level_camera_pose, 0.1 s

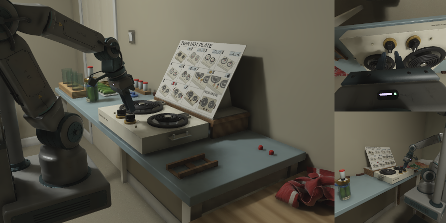R -135 287 989, 29 94 18, -54 0 84, 24. Base. Camera 412, 0 29 96, 100 0 0
R466572497529594518446500584024 B500500500

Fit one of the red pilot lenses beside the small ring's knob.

R470572496528594518446500584031
